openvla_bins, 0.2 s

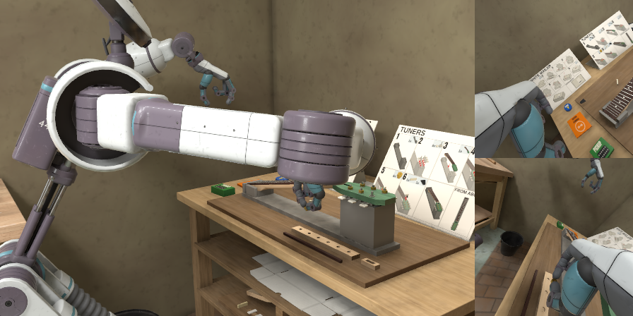R 197 141 1369, 1 96 29, -38 -26 89, 0, tips 24 44 133, 27 72 135, 9 55 82. L -74 -214 1882, 4 97 23, -94 12 -33, 42, tips 22 -16 147, 21 -101 148, 9 -55 93. Base. Camera 566, -4 -97 -23

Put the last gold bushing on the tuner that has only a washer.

147 106 113 129 139 132 0 128 128 128 128 128 128 128 128 128 128 128 128 128 128 128 89 128 128 128 128 128 128 128 128 128 128 128 128
